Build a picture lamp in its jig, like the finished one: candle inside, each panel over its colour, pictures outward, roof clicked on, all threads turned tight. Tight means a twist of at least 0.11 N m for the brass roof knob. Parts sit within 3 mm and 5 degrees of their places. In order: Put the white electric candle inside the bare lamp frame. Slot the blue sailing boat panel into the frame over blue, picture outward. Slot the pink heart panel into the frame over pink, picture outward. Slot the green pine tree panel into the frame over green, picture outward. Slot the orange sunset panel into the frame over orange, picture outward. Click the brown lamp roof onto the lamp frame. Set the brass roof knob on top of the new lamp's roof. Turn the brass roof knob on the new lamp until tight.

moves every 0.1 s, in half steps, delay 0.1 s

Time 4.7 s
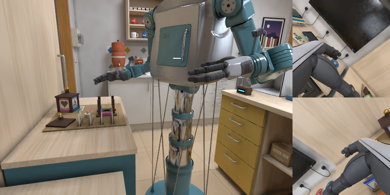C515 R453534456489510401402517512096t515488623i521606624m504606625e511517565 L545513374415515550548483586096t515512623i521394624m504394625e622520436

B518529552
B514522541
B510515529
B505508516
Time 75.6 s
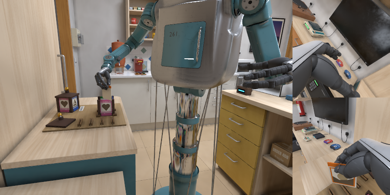C515 R448546478551572453439491421000t515543623i523555625m506554624e476483568 L564513361409515538535483592096t515512623i521394624m504394625e631520434

R482498516502440502500
R482498516502440502500
R482498516502440502500
R482498516502440502500
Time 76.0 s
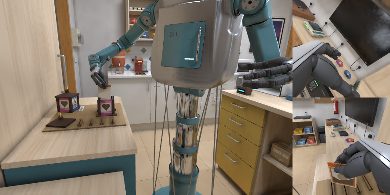C515 R444545483565573478479490403000t515543623i523555625m506554624e461484558 L564513361409515538535483592096t515512623i521394624m504394625e631520434

R482498516502440502500
R484496516500442502500
R484496514500442502500
R484496514500440502500
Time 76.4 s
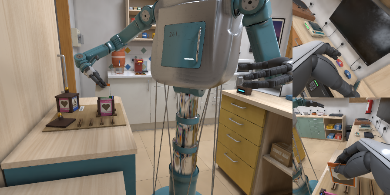C515 R441545487567574504516490402000t515543623i523555625m506554624e453486548 L564513361409515538535483592096t515512623i521394624m504394625e631520434

R484496514498440502500
R486498515498440504500e469506434
R488498515500440504500e468490442
R488498515500440502500e468482446
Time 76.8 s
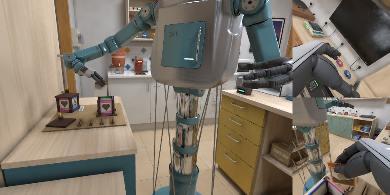C515 R437545492556575534561490421000t515543623i523555625m506554624e445489531 L564513361409515538535483592096t515512623i521394624m504394625e631520434

R488500517498440502500e471480452
R488502519498440502500e477480459
R488502519498442502500e478476465
R488502519498442500500e479474469
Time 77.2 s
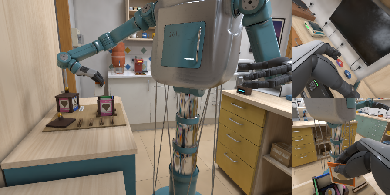C515 R434545496539576551586490450000t515543623i523555625m506554624e441486524 L564513361409515538535483592096t515512623i521394624m504394625e631520434

R488502521498442500500t507541473i495477487e483474476
R490504521498442500500e488478483
R492504519498446502500e491482491
R494502515498458502500e494488497
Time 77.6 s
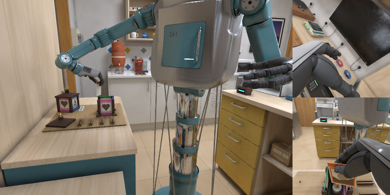C515 R430545501511578562599489495000t515543623i523555625m506554624e437480518 L564513361409515538535484592096t515512623i521394624m504394625e631520434

R495502511498470500500
R497502506500484500500
hold
hold
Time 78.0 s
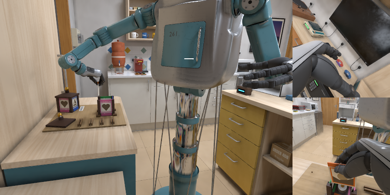C515 R429546503499578562599490514000t515543623i523555625m506554624e436479519 L564513361409515538535483592096t515512623i521394624m504394625e631520434

R498506500500502496500
R496514502503500494500
R496518502e498504482
R498518500e498500486
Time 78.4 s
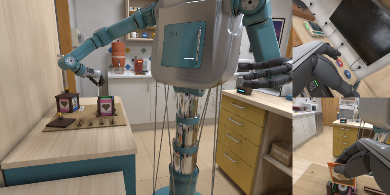C515 R429548503501577563598487514000t515543623i523555625m506554624e436480516 L564513361409515538535483592096t515512623i521394624m504394625e631520434

R500516498e499500490
R502512500e499500492
R500506504e498496498
R497502506e496496498
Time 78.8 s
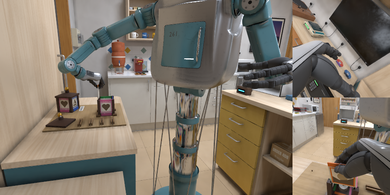C515 R429550503501577563598487514000t515543623i523555625m506554624e436480514 L564513361409515538535484592096t515512623i521394624m504394625e631520434

R500504500506500501500e499496490
R503506494512500503500e499504476
R503508490514500504500
R503512490514500504500
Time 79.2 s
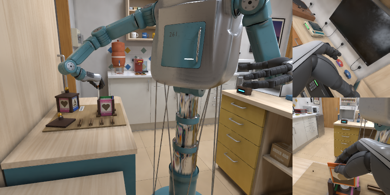C515 R429551503500574567598488513000t515543623i523555625m506554624e436481510 L564513361409515538535483592096t515512623i521394624m504394625e631520434

R501524492512500503500e507516459
R501534492510500501500e511522455
R501546494506500501500e517530458
R502554498e521536460
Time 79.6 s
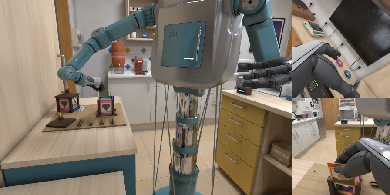C515 R429557502499568573599488512000t515543623i523555625m506554624e438486501 L564513361409515538535483592096t515512623i521394624m504394625e631520434

R502554500e527538461
R500548500
R500536500
R502524500
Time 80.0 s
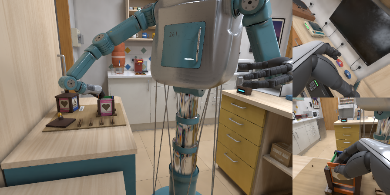C515 R429567502499568574599488512000t515543623i523554625m506554624e444494493 L564513361409515538535484592096t515512623i521394624m504394625e631520434

R502514500
R500508500
R500504500
hold
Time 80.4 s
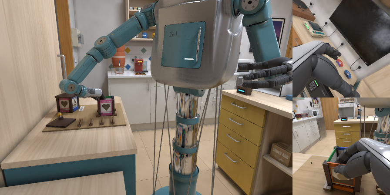C515 R429570502499568573599488512000t515543623i523554625m506554624e446495491 L564513361409515538535483592096t515512623i521394624m504394625e631520434

hold
R500500500t503523490i497488495m499489495
Rt499500500i500499500m500499500
Rt500499500i500501500m500501500
R500498500t500499500i501501500m500501500
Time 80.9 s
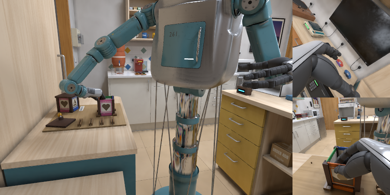C515 R429570502499568573599488512000t515541624i523556625m506555625e446495491 L564513361409515538535483592096t515512623i521394624m504394625e631520434

R498478500t500499499i500502499m500502499
R498458498500502500500t500499499i500503499m500503499
R495452493498510504500t500489499i500510500m500510500
R491460487497522506500t500483500i500515501m500514501
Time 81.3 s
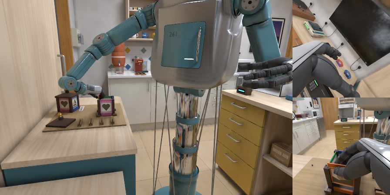C515 R429563501500568573599490509007t515538623i524560624m506560624e441490498 L564513361409515538535484592096t515512623i521394624m504394625e631520434

R483466474495540511500t500480501i500518501m500517501
R474470461492558515500t500485501
R469470454490570519500i500505500
R469472454488572521500
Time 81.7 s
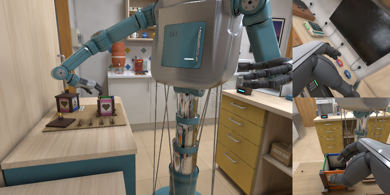C515 R424557493520573565596500472043t515518624i524577625m506576625e439486498 L564513361409515538535483592096t515512623i521394624m504394625e631520434

R469476456487572525500t500499500
R469480458487572527500e482462568
R468484460486570531500
R470488462486570533500
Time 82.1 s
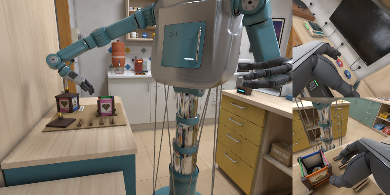C515 R418553483533584544568512427044t515517624i524576625m506577625e435479511 L564513361409515538535483592096t515512623i521394624m504394625e631520434

R472492467486570533500
R469494468486570533500
R469498468488570533500
R469502470490572531500
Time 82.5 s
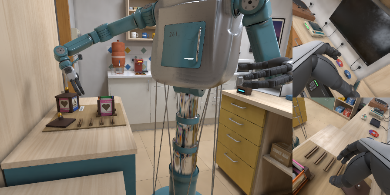C515 R412551476529593523527515405044t515517624i524576625m506577625e436473526 L564513361409515538535484592096t515512623i521394624m504394625e631520434

R467506474490572531500
R467508476493570529500
R472510481493560523500
R478512483496550518500
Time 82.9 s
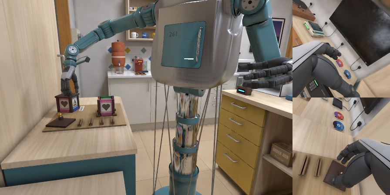C515 R403553470515599505469510406044t515517624i524576625m506577625e439466539 L564513361409515538535484592096t515512623i521394624m504394625e631520434

R480512486496544514500
R480514486499544512500
R478518485499546508500
R474518483501550508500
